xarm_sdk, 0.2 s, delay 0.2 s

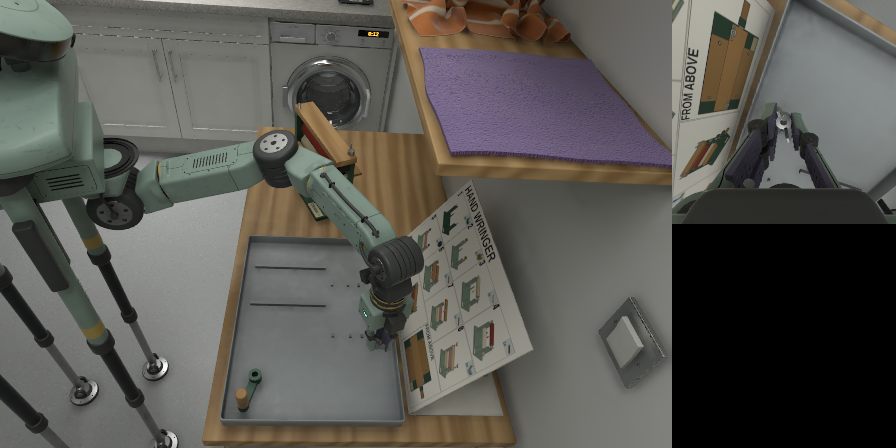R 665 -436 88, 1 -1 -100, -100 -7 -1, 16. Base. Camera 371 -829 890, 29 64 -71, 93 -35 7
arm.set_servo_cartesian([664.9, -436.5, 88.2, -179.5, -0.7, -85.9])
arm.set_gripper_position(114)
base.move(0.0, 0.0, 0.0)

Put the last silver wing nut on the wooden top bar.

arm.set_servo_cartesian([672.0, -339.6, 119.4, -180.2, -0.3, -60.1])
arm.set_gripper_position(2)
base.move(-0.1, 0.2, 0.0)
